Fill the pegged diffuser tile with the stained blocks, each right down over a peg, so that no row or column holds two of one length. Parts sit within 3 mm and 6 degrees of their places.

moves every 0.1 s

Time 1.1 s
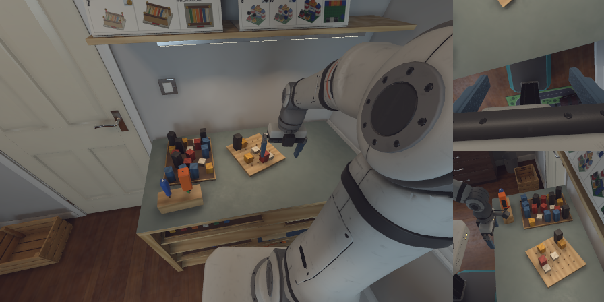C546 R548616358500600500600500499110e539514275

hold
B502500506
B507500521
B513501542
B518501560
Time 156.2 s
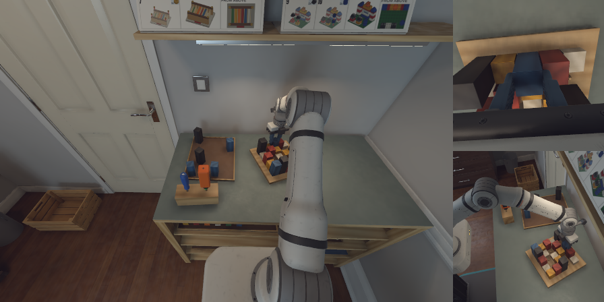C546 R568668430501600500595499531036e554562350

hold
hold
R500493500
R500484500
R495474500
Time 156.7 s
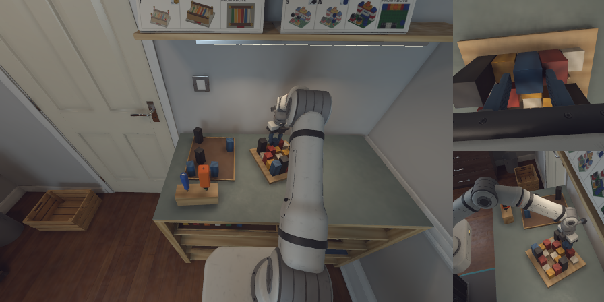C546 R568665430501600500595499531047e554561349

R487468500
R472469501
R456476502
R445485503
R441491503
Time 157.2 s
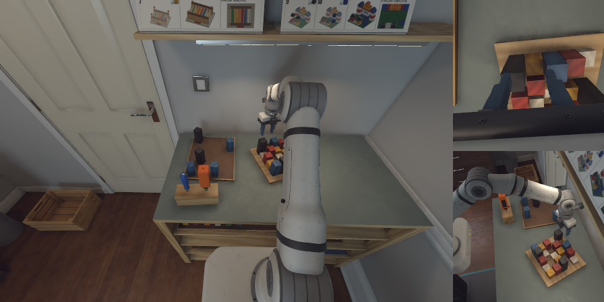C546 R552652431501600500595499531047e545554346

R441495503
R441496503
R440497504
R440499503
R443505503
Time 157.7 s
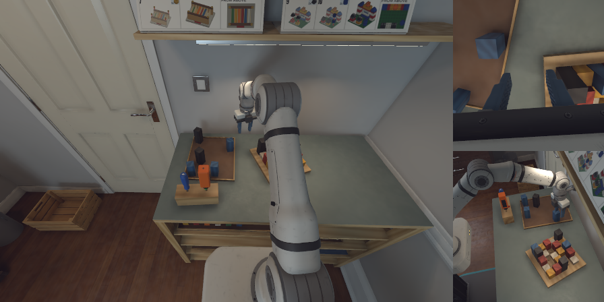C546 R522651433501600500595499531047e530556347

R449512503
R462518503
R479520502
R493516500
R499508500
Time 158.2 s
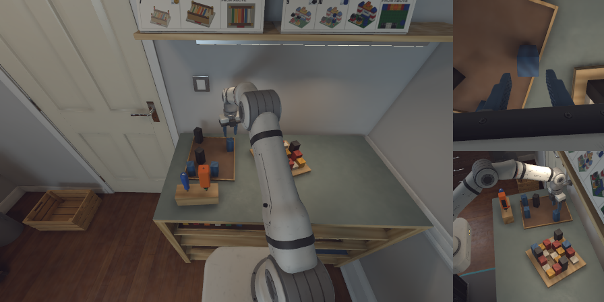C546 R506659434501600500595499531047e522562350

hold
hold
hold
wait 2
R500501499499502500500
R500503499499505500500
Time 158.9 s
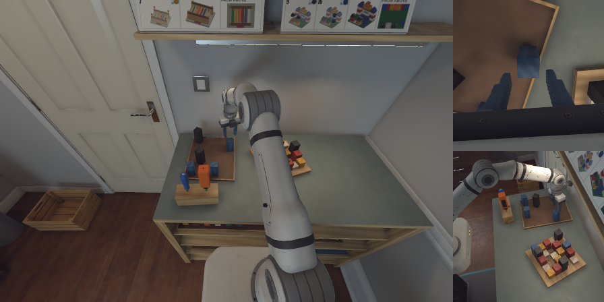C546 R506659434501600500595499531047e522562350

R500511500500507500500
R500518501501506500500
R500523500500504500500
R500523500
R500518500
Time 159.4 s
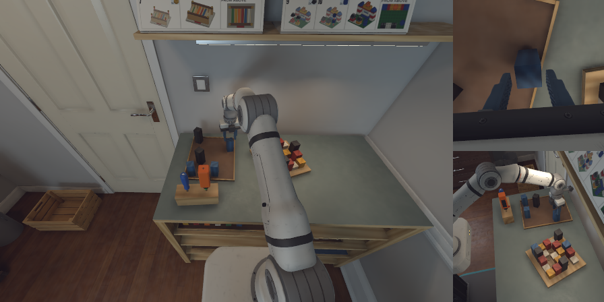C546 R506668434501600500597499523047e521567352

R500512500
R500506500
hold
hold
R500499499500500500481
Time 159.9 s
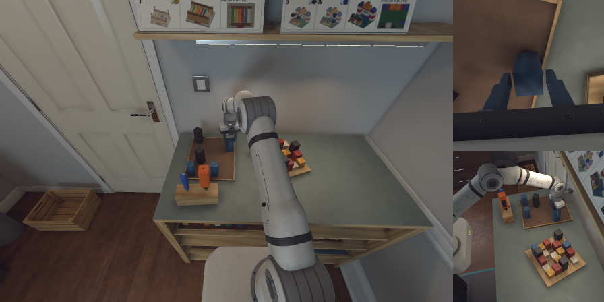C546 R506671434501600500597499523047e521568353

hold
R500500500
hold
hold
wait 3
R500491500
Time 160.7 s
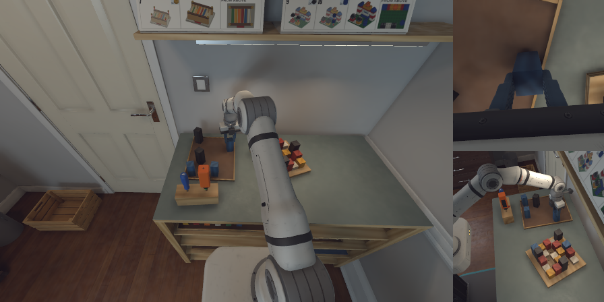C546 R506671434501600500597499523036e521568353

R500481500
R500471499
R502466498
R510463495
R520462492500499500500
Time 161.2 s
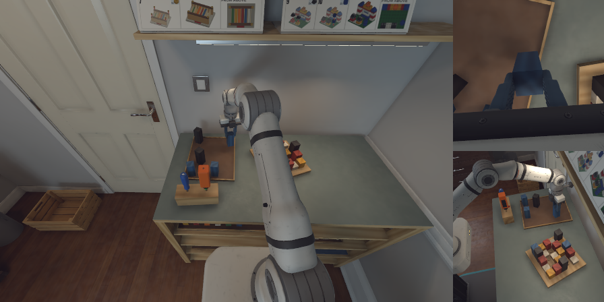C546 R507658434501600500597499523036e523561349

R532465486
R540470483500498500500
R545476481500498500500
R547479481499497500500
R547480480499497500500
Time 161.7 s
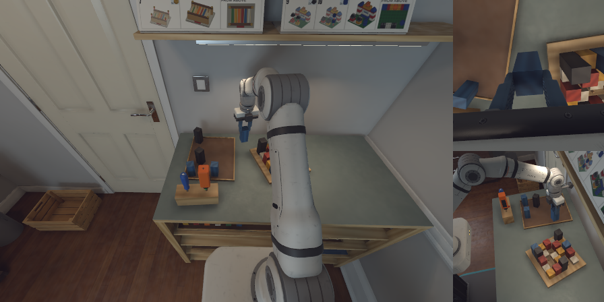C546 R527643426500600500597500526036e533547340

R547481479
R548481479500498500500
R548482479500498499500
R548484480500497499500
R547488480
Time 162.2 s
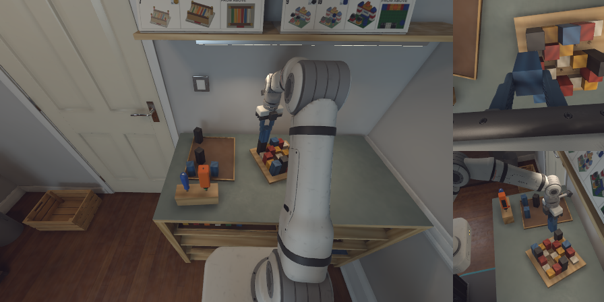C546 R551634415500600500595500530036e544537330

R542496483499499500500
R534504486499499500500
R521512492
R510514496
R502510499
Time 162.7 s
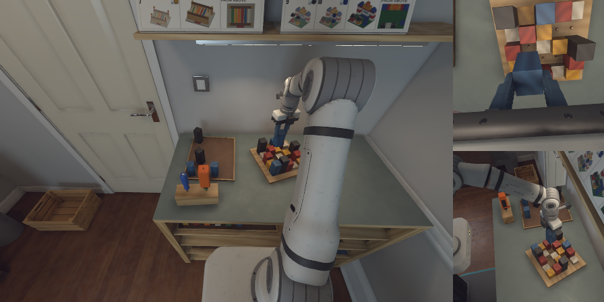C546 R565637409500600499595500532036e550536327

hold
hold
hold
R501508499
R502518498
